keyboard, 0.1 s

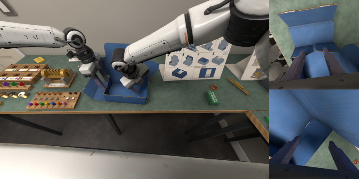R 58 411 334, 41 88 25, 75 -48 45, 89. L -172 401 347, 18 98 -1, 10 -1 100, 54. Base. Head 4 53. Camera 1331, 0 80 61, 100 0 0

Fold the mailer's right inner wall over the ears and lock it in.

R> r1 w2 q3 x1
